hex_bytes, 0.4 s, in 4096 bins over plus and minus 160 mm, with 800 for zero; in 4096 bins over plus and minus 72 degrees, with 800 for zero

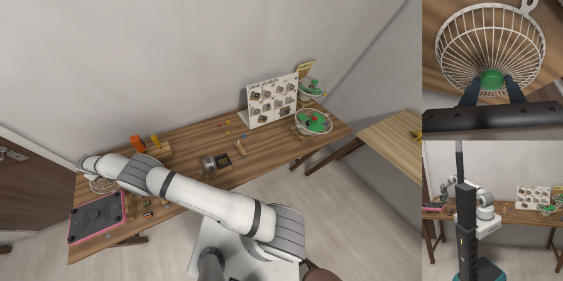R -590 741 296, -38 90 20, -46 1 -89, 45. Base. Head 17 56. Camera 795, 0 82 57, 100 0 0

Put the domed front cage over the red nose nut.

8028017FF800800800B73800800800800800
